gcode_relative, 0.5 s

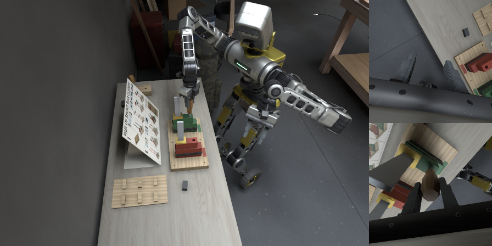R 413 -40 233, 0 1 -100, -95 -31 0, 33. L 385 358 333, 40 14 -91, 34 -94 0, 53. Base. Camera 962 722 1102, -38 -56 -74, -82 57 -1

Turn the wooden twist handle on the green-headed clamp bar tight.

T1 G91 G1 X0.1 Y-0.1 Z-0.8 A-0.1 B-0.3 C-50.2 S23.2
